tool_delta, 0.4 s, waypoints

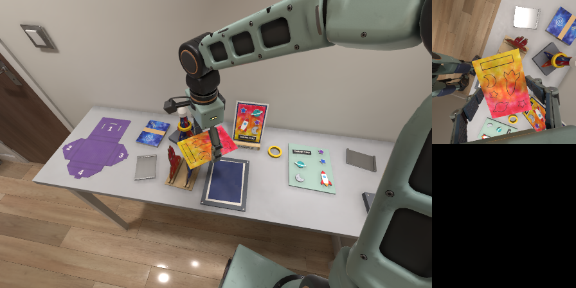R -29 475 371, 0 100 1, -47 -1 88, 107. Base. Camera 693, 0 79 61, 100 0 0

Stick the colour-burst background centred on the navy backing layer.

R451462527501500464492
